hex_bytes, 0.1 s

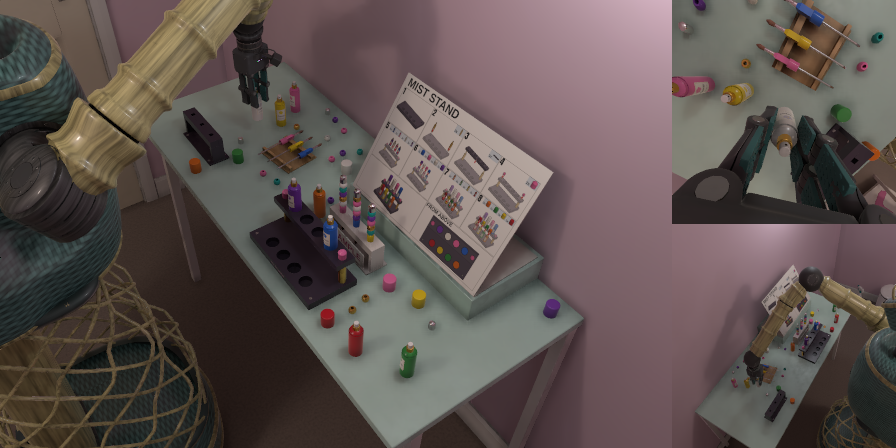R -217 984 1459, 0 100 0, -60 0 -80, 27. Base. Camera 1901, 0 71 70, 100 0 0

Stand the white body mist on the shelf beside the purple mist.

8468266E87FD8078E4FF3800800800
